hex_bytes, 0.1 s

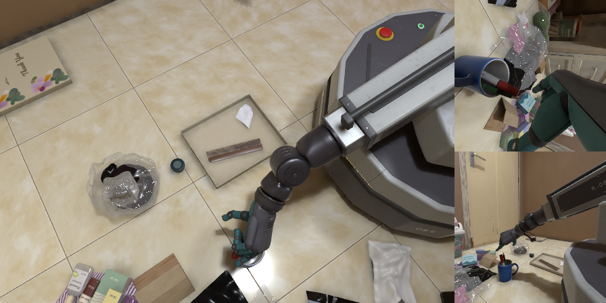R 25 774 111, -72 68 -9, 25 13 -96, 59, tips 16 -6 122, 16 100 120, 7 36 87, -8 32 78, -18 32 70. Camera 946, 1 92 40, 100 -2 0

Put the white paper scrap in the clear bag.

85A6ED7F37ED87E8108207FA8267F47FD7D57FD800800800800800800800800800
